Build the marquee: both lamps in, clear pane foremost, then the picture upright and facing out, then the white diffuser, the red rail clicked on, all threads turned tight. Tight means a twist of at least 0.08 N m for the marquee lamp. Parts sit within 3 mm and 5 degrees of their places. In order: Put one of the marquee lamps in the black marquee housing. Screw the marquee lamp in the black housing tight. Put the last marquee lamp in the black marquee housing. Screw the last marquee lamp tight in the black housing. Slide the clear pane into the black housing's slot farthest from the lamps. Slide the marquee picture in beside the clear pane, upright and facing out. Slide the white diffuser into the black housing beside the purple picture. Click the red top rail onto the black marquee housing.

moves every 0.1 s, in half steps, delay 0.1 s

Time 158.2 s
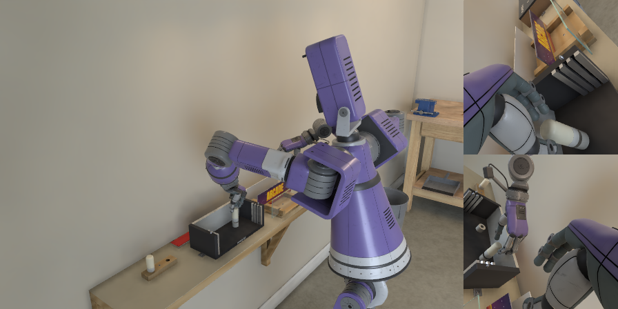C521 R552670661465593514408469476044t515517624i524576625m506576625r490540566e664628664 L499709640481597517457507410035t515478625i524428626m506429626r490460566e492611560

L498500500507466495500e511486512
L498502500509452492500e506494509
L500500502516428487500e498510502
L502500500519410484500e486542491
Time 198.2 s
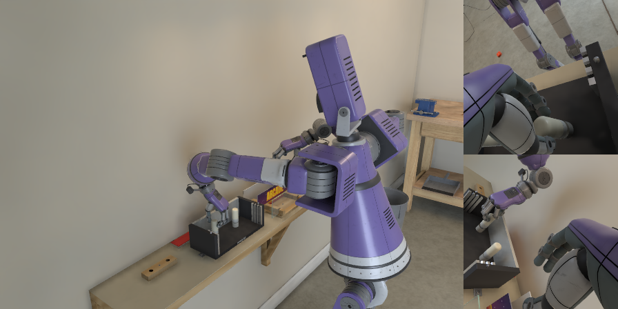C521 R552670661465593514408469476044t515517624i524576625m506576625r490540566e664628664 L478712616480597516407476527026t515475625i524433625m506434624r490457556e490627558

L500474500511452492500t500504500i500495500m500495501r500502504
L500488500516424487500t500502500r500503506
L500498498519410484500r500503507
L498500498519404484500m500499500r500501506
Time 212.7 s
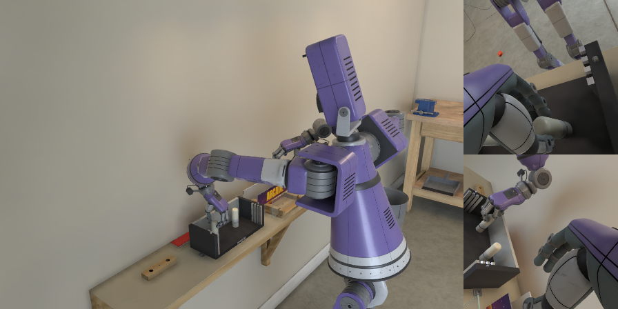C521 R552670661465593514408469476044t515517624i524576625m506576625r490540566e664628664 L478713615480597516407476528022t514472624i524436625m506435625r489457556e490628558

L498500502500502500500t500497500i500501500m500502500
L500500502500502502500t500501500i500499500m500499500
L500498502500500502500t500501500i500499500
L500486502504486497500t500502500i500498500m500498500
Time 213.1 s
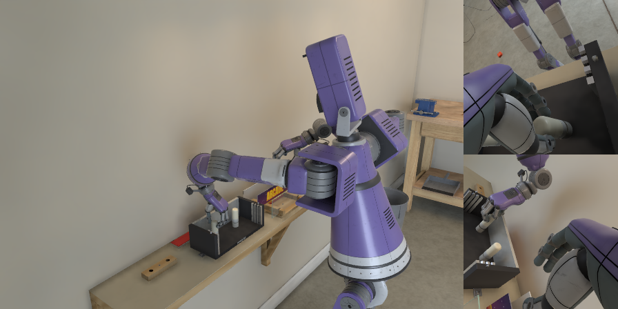C521 R552670661465593514408469476044t515517624i524576625m506576625r490540566e664628664 L478713615480597516407476529024t515473624i524435625m506434625r489457556e490628559

L500474502507468495500t500502500i500498500m500498500
L498478500513440491500t500504500i500496500m500496500
L500492498518416486500
L500500498519406482500r500501502
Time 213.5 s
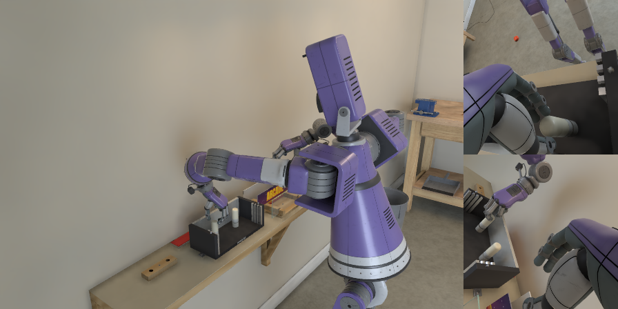C521 R552670661465593514408469476044t515517624i524576625m506576625r490540566e664628664 L478709616479596516402480495030t515476624i525431625m506431625r489457556e486625547

L500500500521404482500m500499500r500501505
L500500500521404484500i499499500m500499500r501503506
L500500498521402484500r501502507
L502500500521402482500
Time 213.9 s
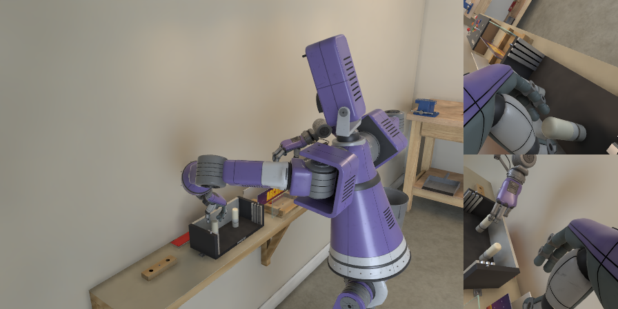C521 R552670661465593514408469476044t515517624i524576625m506576625r490540566e664628664 L478709616479597516429497429033t515478624i524429625m506429625r490459561e483621532

L502500502521408482500r500500503
L502500502518428486500r500500502e507454517
L498500498511446492500e504478511
L498502498507454495500
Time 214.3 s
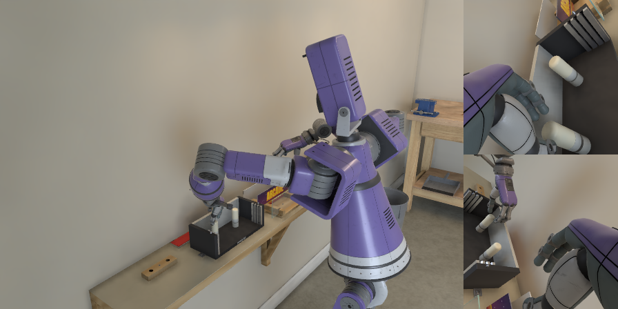C521 R552670661465593514408469476044t515517624i524576625m506576625r490540566e664628664 L479709616481597517483514402034t515478624i524429625m506429625r490460566e484612533

L498500498509456494500e499506496
L498498500513446491500e495528483
L500500502516426487500e491560473
L502504500517410484500e491592473
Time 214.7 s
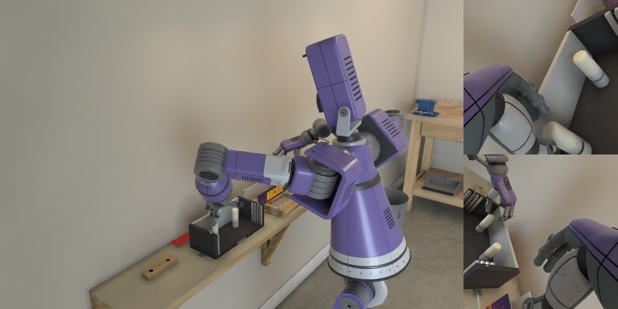C521 R552670661465593514408469476044t515517624i524576625m506576625r490540566e664628664 L478709616480597517524522405034t515478624i524429625m506429625r490460566e483619530

L500502498519404484500e499596494
L497500496519404484500
L498498500520404486500
L500500502520402486500e516546568
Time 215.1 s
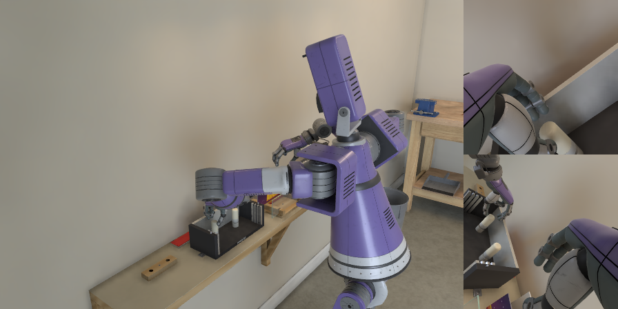C521 R552670661465593514408469476044t515517624i524576625m506576625r490540566e664628664 L478709615481597517582525448034t515478624i524429625m506429625r490460566e483635533

L499500504520402486500
L499500504520404486500e522530571
L500500502521402484500
L498506502518416488500e525530554
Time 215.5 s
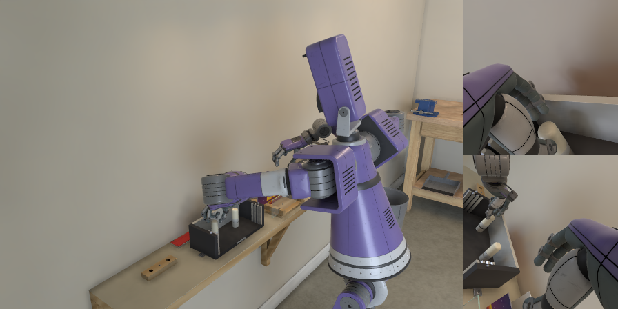C521 R552670661465593514408469476044t515517624i524576625m506576625r490540566e664628664 L478709615481597517597516519034t515478624i524429625m506429625r490460566e488643547

L500522502511440492500
L500524502505466495500
hold
L498502500
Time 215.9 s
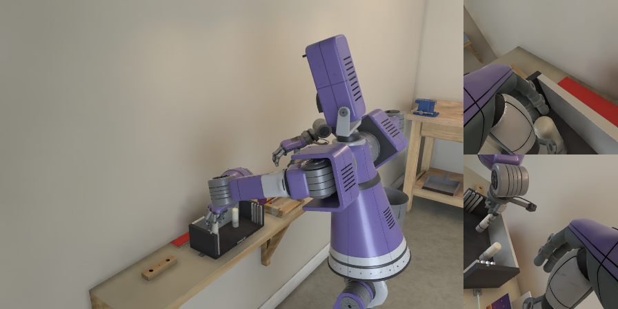C521 R552670661465593514408469476044t515517624i524576625m506576625r490540566e664628664 L478713615481597516583507556034t515478624i524429625m506429625r490460566e491648553

L498500500500500502500
hold
hold
hold
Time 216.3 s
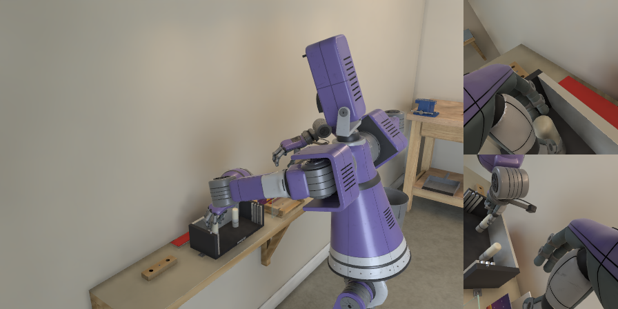C521 R552670661465593514408469476044t515517624i524576625m506576625r490540566e664628664 L478713616480597516582508556034t515478624i524429625m506429625r490460566e491648553

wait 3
L502500500t500495500i500505500m500505500
hold
L500500500t500495500i500505500m500505500
Lt500495500i500505500m500505500
Lt501500500i500505500m500505500
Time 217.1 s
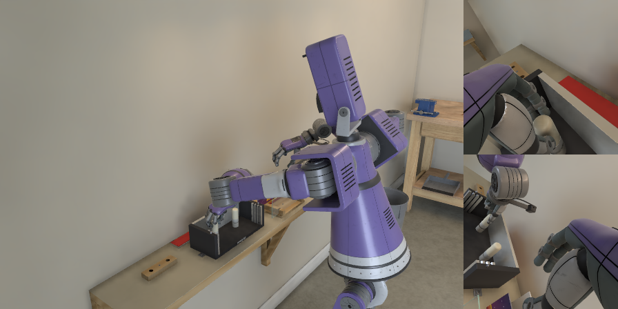C521 R552670661465593514408469476044t515517624i524576625m506576625r490540566e664628664 L478713616480597516582508556023t515473625i524435626m506435625r490460566e491648553

Lt500501500i500505500m499500500
Lt501492498i499503499m500503499r500500499
Lt501482495i499506498m500506497r500500497
hold
Lr500500497
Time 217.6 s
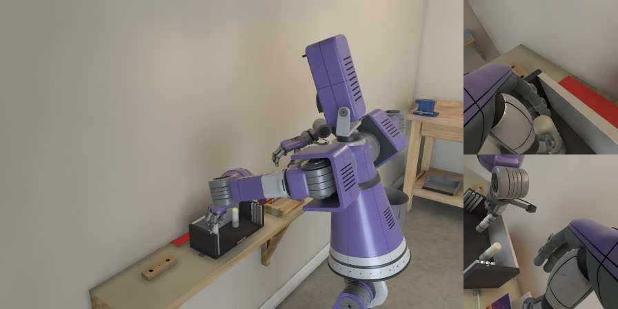C521 R552670661465593514408469476044t515517624i524576625m506576625r490540566e664628664 L478713616480597516583508556020t515471624i524436626m506436625r490460564e491648553

L500498500498512502500i499507498m499507498r500500497
L500498500493536505500
L498500500488560511500t501484496i499508497m500508497r500500497e480474471
L498500500484582513500
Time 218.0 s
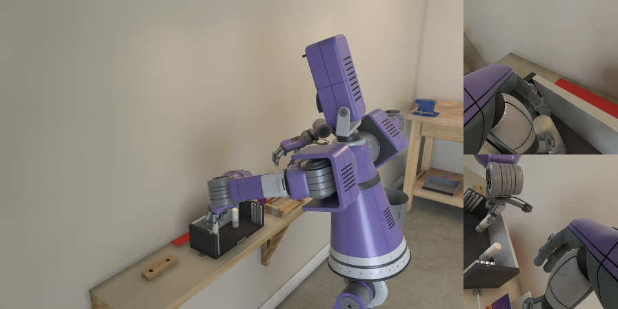C521 R552670661465593514408469476044t515517624i524576625m506576625r490540566e664628664 L478713616480597516593514533020t515471624i524437625m506436625r490460560e489645550

L500500500481598516500t502483495r500499497e473456444
L498498500479602518500t502481494i498509497m500509496
L498500500479602518500t502479494i498511497m499511495r500499498e479452437
L498500500479604518500r500499498
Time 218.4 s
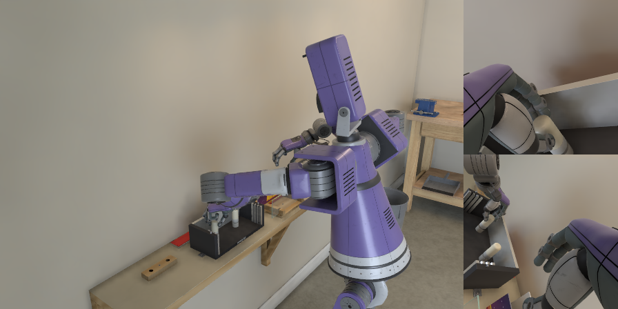C521 R552670661465593514408469476044t515517624i524576625m506576625r490540566e664628664 L479713616480597516588525459020t515471624i524436625m506436626r490459557e484636537

L498500500481602518500e488468431
L498500500479602518500r500499499e493478434
L496500503479602518500
L496500503481604518500e498442500
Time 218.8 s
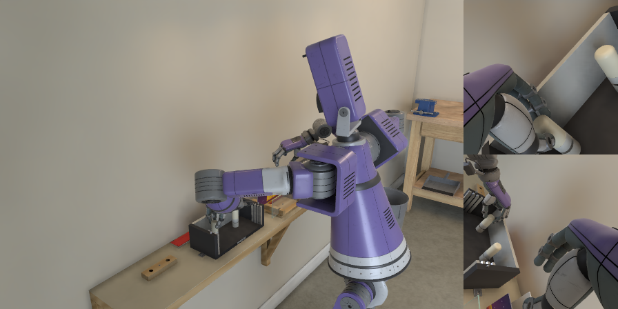C521 R552670661465593514408469476044t515517624i524576625m506576625r490540566e664628664 L479713615480597516532521408019t516471624i524437625m505436626r490458556e482629525

L498500502481604518500
L498500502479602518500
L499498504481600516500
L499498504479602516500e513484565
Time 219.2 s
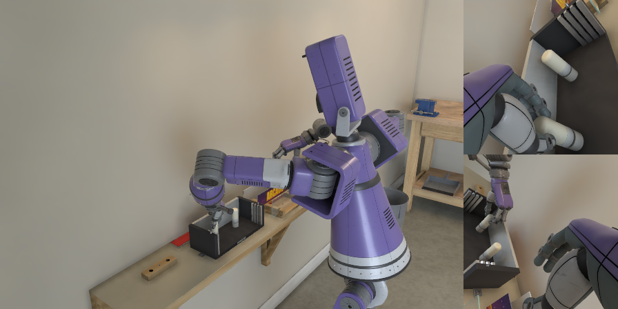C521 R552670661465593514408469476044t515517624i524576625m506576625r490540566e664628664 L479713615480597517456507411019t516472625i524438625m505437625r490458556e483616535

L501498504479602518500t499478492i499508497r500499500e509516553
L500498502479602518500e507538547
L500498502477602519500t496477492m501507497e510550551
L500498502478602521500e518550562
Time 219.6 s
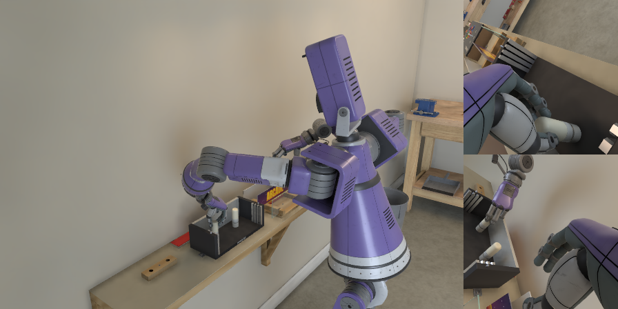C521 R552670661465593514408469476044t515517624i524576625m506576625r490540566e664628664 L478713616481597517407487466018t520472625i524437625m505439624r490457556e485623545

L500500500479594518500t493478492i498510497
L500500500483580516500
L499500504488556511500t490480492m500509496
L499498506495524505500t489480493i499508498m500511496
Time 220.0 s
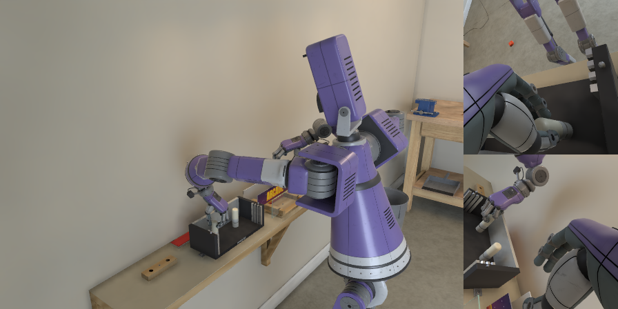C521 R552670661465593514408469476044t515517624i524576625m506576625r490540566e664628664 L478713615481597516406477525017t522469624i524439624m506436625r490457556e490628557

L502498508498506502500
Lt487482493i499506498m500512495
hold
L502496510t493491497i499503499m500506498
L502494510t501500500i500500501m500500501
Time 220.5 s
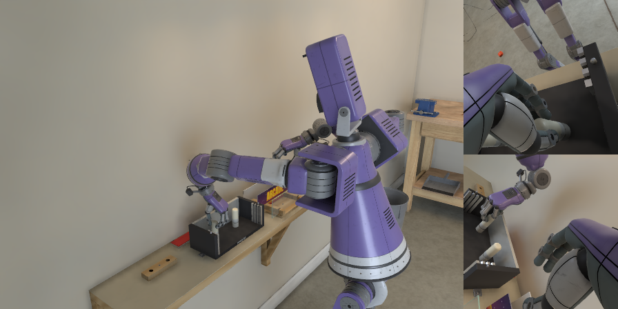C521 R552670661465593514408469476044t515517624i524576625m506576625r490540566e664628664 L478713614481597516407477528017t522469624i524439624m506436625r490457556e490628558

L502486510t500501500i500499500m500499500
L502478508t499502500i500499500m500498500
L501480506t499501500i500499499m500498499
Lt500502500i500499500m500497500
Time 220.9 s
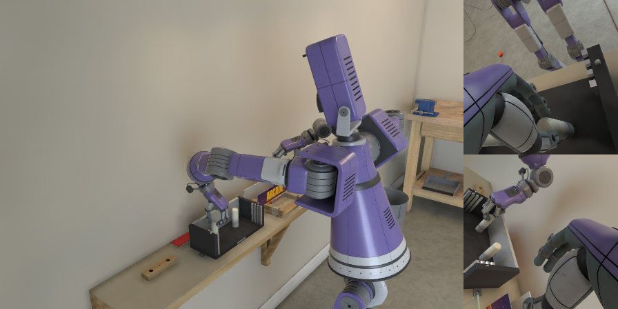C521 R552670661465593514408469476044t515517624i524576625m506576625r490540566e664628664 L478710616480597516407476528022t522471624i524435625m506433626r490457556e490626558

Lt497507500i500493500m500494500r500502504
L500500500t495507500i499492500r500503506
Lt495505500i499493500r500503507
Lt496502500i499498500r500501506
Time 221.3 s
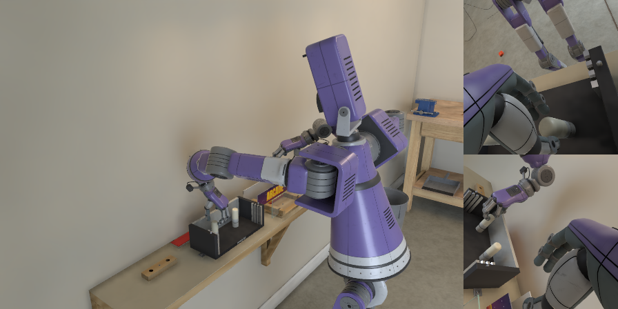C521 R552670661465593514408469476044t515517624i524576625m506576625r490540566e664628664 L478710616480597516407476528035t518478624i524428625m506428626r490460561e490625558

R501504506498506498500t500505500i500495500m500495500 L500500500502492500500
R505514513495516497500i500490500m500491500 L500498500505480497500i500501500
R511524524491530494500t500505500i500496500m500496500 L500494500509462492500r500500501
R517534535486542493500t500504500i500496500m500496500 L500492500512444489500r500500501
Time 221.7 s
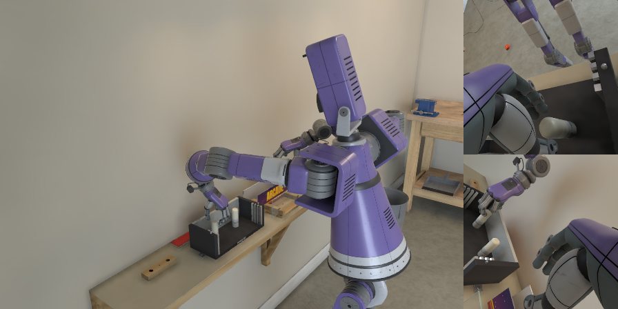C521 R553673664469594514405471488032t515522624i524569625m506569625r490540566e665628664 L478709616480597517403478512036t516478624i523428625m506427626r490460565e488625554

R519542543484552489500t500503500i500497500m500497500 L500490500514430489500
R522546549483558487500t500503500 L500488500518416486500
R522546549484558489500t499500500i500501500m500501500 L500486500519410484500
R520548549484558489500t500510498i500496499m500496499r500500498 L500488498519408484500
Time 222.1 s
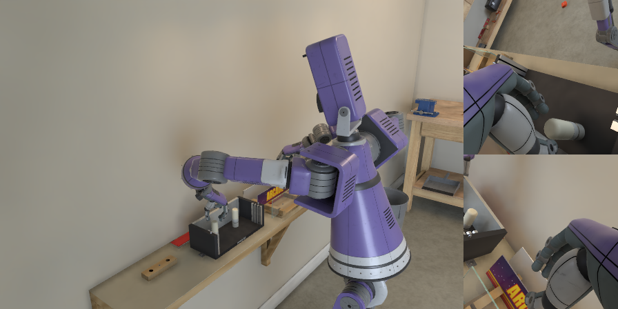C521 R558683674483598512407480531027t515525624i524567625m506567625r490540566e664630664 L478707616480597516413489452036t516478624i523428625m506427626r490460566e484622538

R519556545484552489500t500501500i500499500m500499500r500500499 L500488498521408484500
R515572536486544493500t501506499i500497499m500497499 L500488500521406484500
R509562523493530495500t501515496i499492498m500493498r500501498 L500490502518424486500
R504536509497514496500t500498501i500501501m500501501r500500501 L500494500511452492500
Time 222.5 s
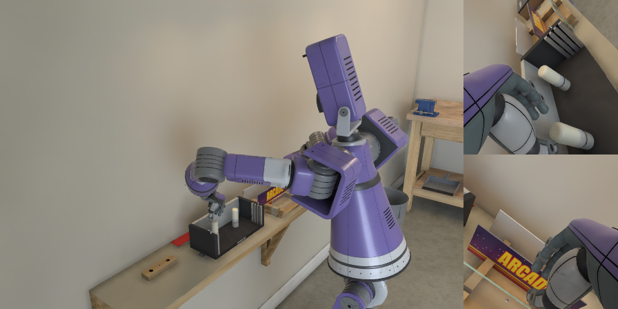C521 R562696682492599506421490561015t516533623i523563624m506563624r490540565e660637666 L478704616480597517460507409036t516478624i523428625m506427626r490460566e483613530

R502518502 L500498500505472495500
R500510498500502500500 L500498502505480495500
R500510500i500502500 L500498500505480497500e500494500
R500510500 L500498498504480497500
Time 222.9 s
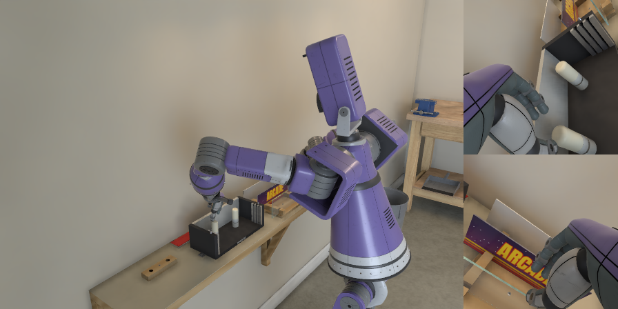C521 R562699682492600506423491563023t515527624i524566626m506566625r490540566e659639666 L479704616481597517478513403036t516478624i523428625m506427626r490460566e484609531

R500510500 L498498498504480497500e499500494
R498508500500502500500 L498494502504480497500
R500510500 L502498500503478495500
R500506500 L500478500507472495500e501494485
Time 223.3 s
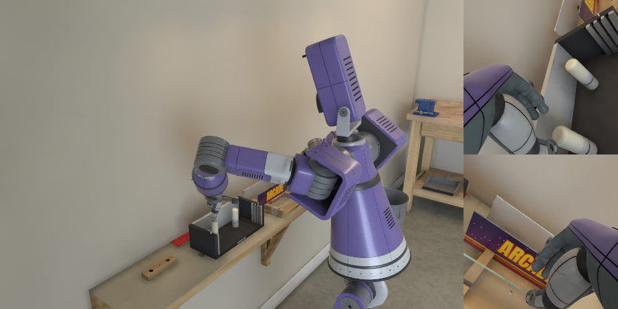C521 R562702682493600506423491564024t515527625i523566625m506566625r490540566e658640666 L478703616480597516494515401036t516478624i523428625m506427626r490460566e484608531

L500454498509462494500e500486471
L495436476508476498500e503476444
L493432444505496505500e508476409
L487438415506508511500e515492371
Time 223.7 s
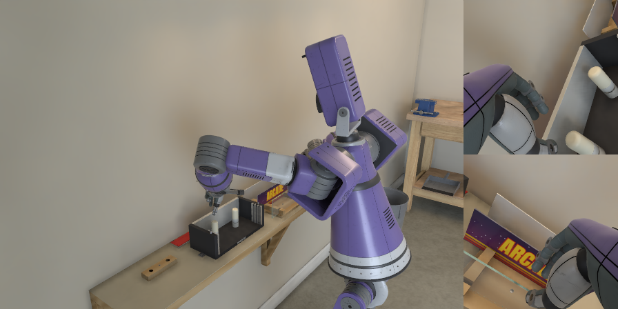C521 R562702682493600506423491564024t515527625i523566625m506566625r490540566e658640666 L477691610478596519510521403036t516478624i523428625m506427626r490460566e485604518

L485462393506510511500e524528344
L486478397506508509500e533550351
R500498500 L485474415505508507500e544550371
L488474427503508504500e548552393
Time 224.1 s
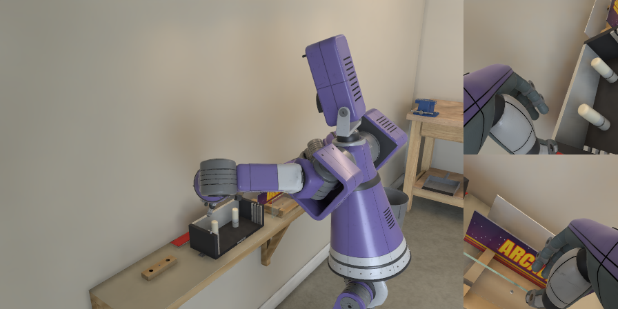C521 R562702682493600506423491564024t515527625i523566625m506566625r490540566e658640666 L474683589473593525503527404036t516478624i523428625m506427626r490460566e493612487

L489474435502506502500e550554411
L488470437502506500500
L488466437502506498500
L488462431503508495500e556566442
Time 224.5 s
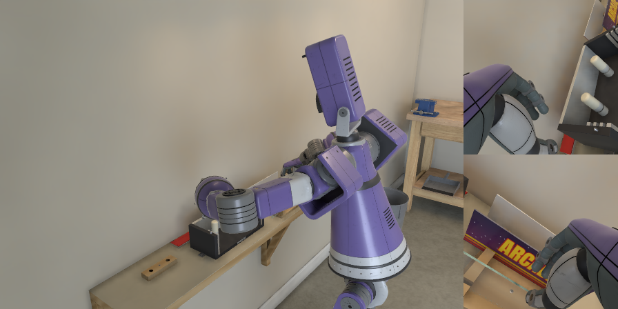C521 R562702682493600506423491564024t515527625i523566625m506566625r490540566e658640666 L471676575474592528499529404036t516478624i523428625m506427626r490460566e504626469

L487458425503510493500e555550450
L488460431503508493500e546532464
L489470447501506496500
L492482471
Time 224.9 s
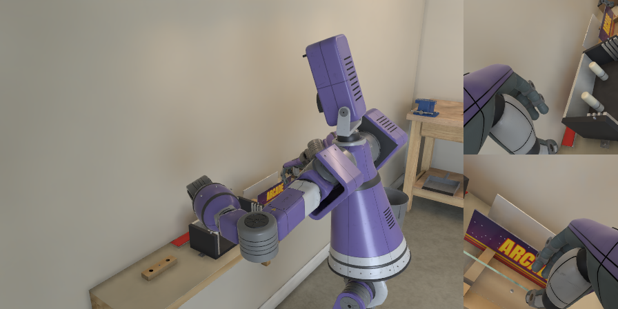C521 R562702682493600506423491564024t515527625i523566625m506566625r490540566e658640666 L469668561479592532495531405036t516478624i523428625m506427626r490460566e515635461

hold
hold
hold
R500514502502500500500
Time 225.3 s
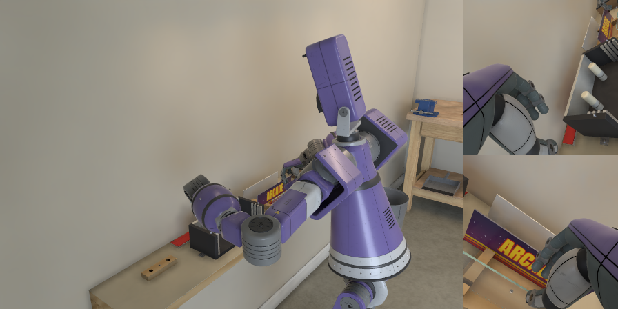C521 R562702682493600506423491564024t515527625i523566625m506566625r490540566e658640666 L469668560479593532494531405036t516478624i523428625m506427626r490460566e515635460

R502526502
R502530502
R502526502
R500522500
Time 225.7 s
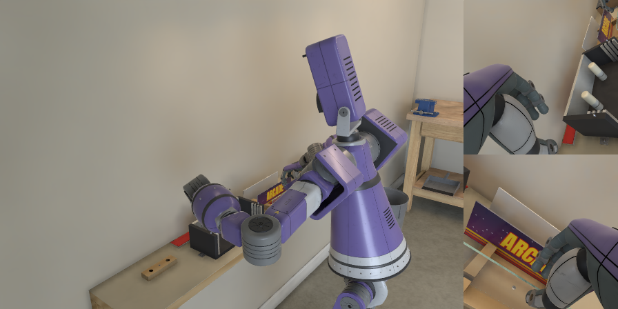C521 R562708683493600506423490563024t515527625i523566625m506566625r490540566e658642665 L469668560479593531495531405036t516478624i523428625m506427626r490460566e515635460

R500518500
R500512500
R500504500
hold
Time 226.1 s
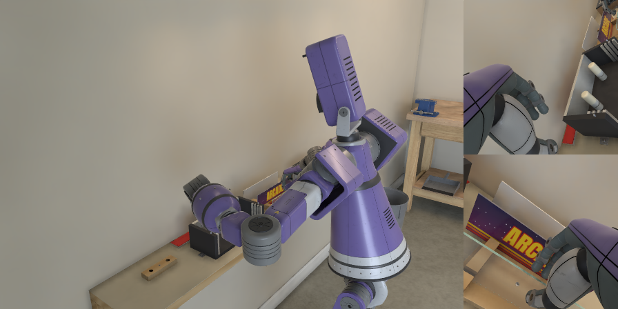C521 R562710683493600507423490564024t515527625i523566625m506566625r490540566e657644665 L469668560479593531495531405036t516478624i523428625m506427626r490460566e515635460

hold
Rt500506500i500495500m500495500
hold
Rt500506500i500495500m500495500
Rt500505500i500495500m500495500
Rt500505500i500495500m500495500
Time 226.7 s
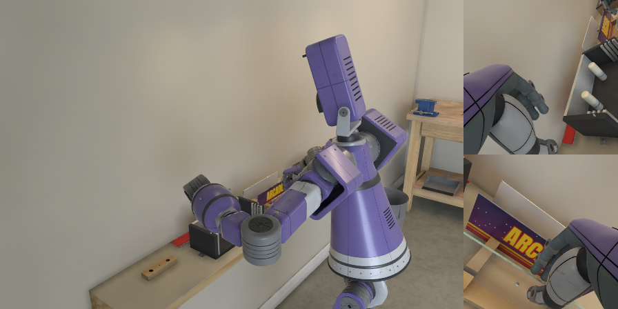C521 R562710683493600507423490563013t515533625i523561625m506561626r490540566e657644665 L469668560479593531495531405036t516478624i523428625m506427626r490460566e515635460

Rt500505500i500495500m500495500
Rt500505500i500494500m500494500
Rt500505500i500494500m500494500
R500488500t500502499i500498499m500499499
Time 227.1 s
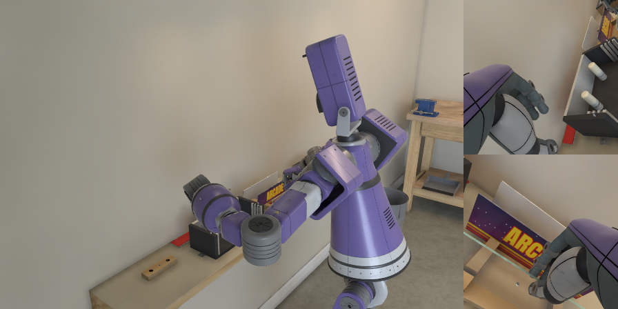C521 R562710683493600507423490563001t515538625i524555626m506554626r490540566e658644665 L469668560479593531495531405036t516478624i523428625m506427626r490460566e515635460

R500468500t502523490i498490495m499491494r500500498
R500442500t506542474i495481489m498481487r500500497
R500418500t509551460i493474484m498474481
R495400497t509549462r500500497
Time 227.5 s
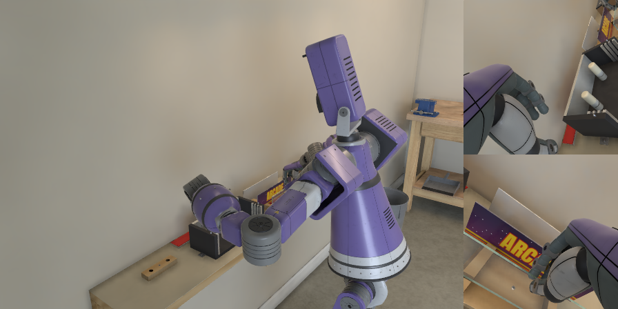C521 R562701683493600507423490564000t515542624i524553625m506553625r490540564e659638666 L469668560479593531495531405036t516478624i523428625m506427626r490460566e515635460

R489398488i493473484r500500497
R473416469
R453446446r500500497 L500500500
R435472431
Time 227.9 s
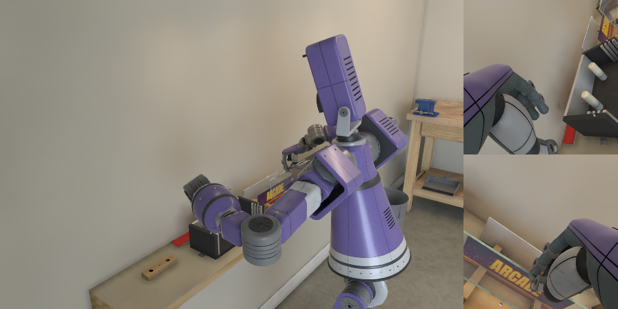C521 R558682678493600507423490564000t515543623i523553625m506553625r490540561e654639668 L469668560479593531495531405036t516478624i523428625m506427626r490460566e515635460

R428492427m498474482r500501497 L500500500
R427502421
R429504420
R429504420r500501498
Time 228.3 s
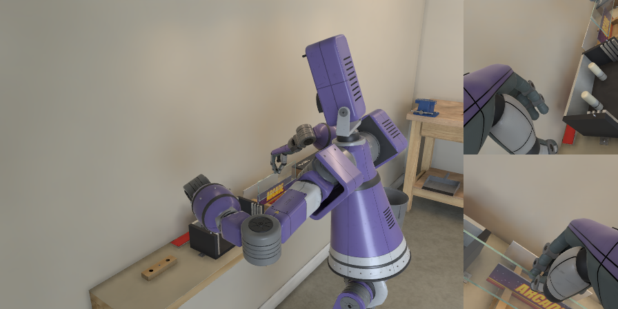C521 R543680661493600506423490564000t515543623i523553625m506553625r490541558e630654670 L469668560479593531495531405036t516478624i523428625m506427626r490460566e515635460

R427506421
R427506419
R429504422r500501499
R429504420
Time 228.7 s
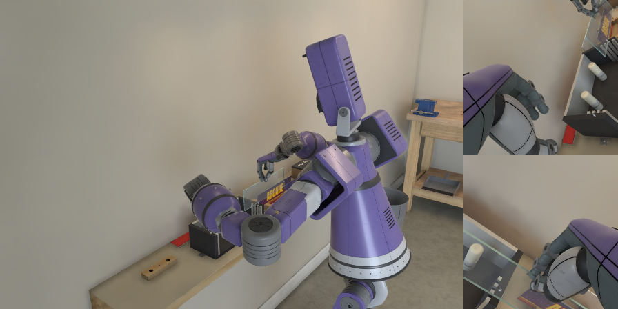C521 R527681644493600507423490564000t515543623i523553625m506553625r490542556e605663665 L469668560479593531495531405036t516478624i523428625m506427626r490460566e515635460

R429504420e396510458
R429506420e403504454
R429504422e410502447
R435504429e422500446
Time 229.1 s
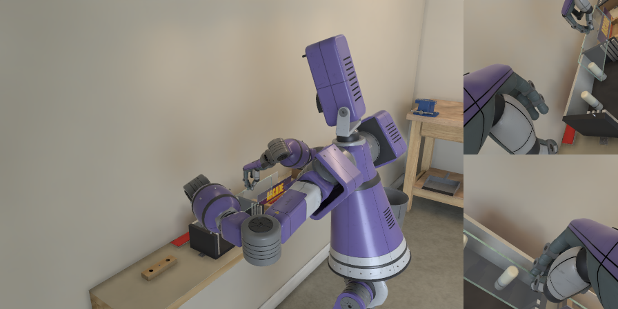C521 R512683626493600507423491564000t515543623i523553625m506553625r490543555e583664654 L469668560479593531495531405036t516478624i523428625m506427626r490460566e515635460

R451504447e446492462
R471502465e466488480
hold
R500500498
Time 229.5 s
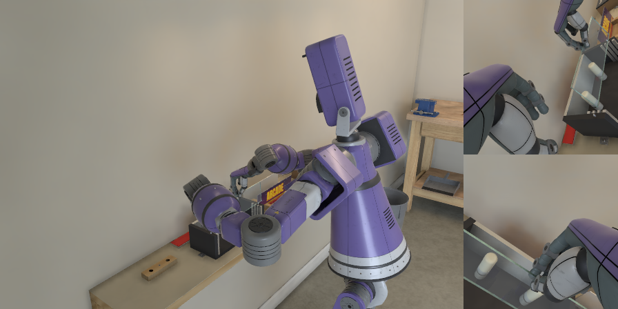C521 R503683616493600507423490564000t515543623i523553625m506553625r490543555e575663648 L469668560479593531495531405036t516478624i523428625m506427626r490460566e515635460

hold
hold
R500506500503498504500
R502512502505498505500
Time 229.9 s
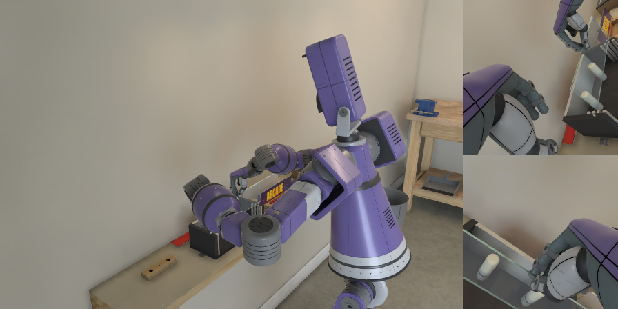C521 R503683616493599507423490563000t515543623i523553625m506553625r490543555e575663649 L469668560479593531495531405036t516478624i523428625m506427626r490460566e515635460

R504512501505498505500
R504512501505496505500
R502512500
R500514500
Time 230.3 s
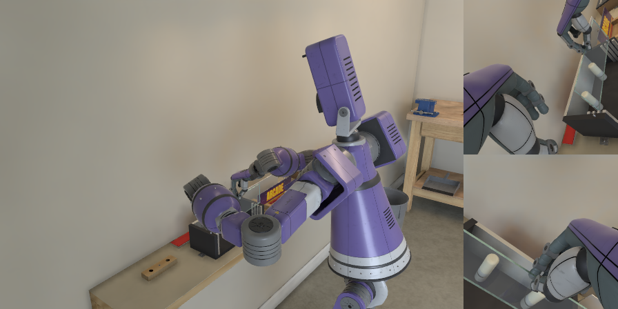C521 R503686617488599510422484561000t515543623i523553625m506553625r490543555e577665650 L469668560479593531495531405036t516478624i523428625m506427626r490460566e515635460

R500510498t509547464i493472483m498473481
R497504496
R497504496498500502500
R500510500
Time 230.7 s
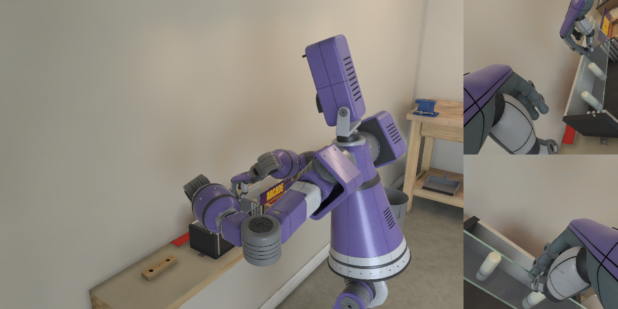C521 R503688616488599510422484561000t516542623i524553625m506553625r490543555e578666649 L469668560479593531495531405036t516478624i523428625m506427626r490460566e515635460

R503516504498500502500
R503518504496500503500
R502512502
hold
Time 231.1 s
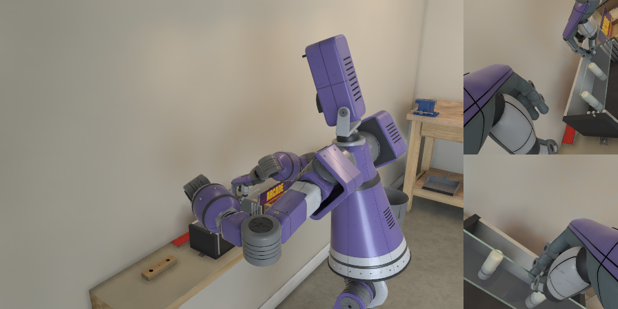C521 R503691616487599508423484561000t516542623i524553625m506553625r490543555e580668650 L469668560479593531495531405036t516478624i523428625m506427626r490460566e515635460

hold
hold
R500520500t507543470i494476486m498477484r500501500
R500542500t505537477i495479489m498480487
R500554500t504531483i496482491m499483490e513516495
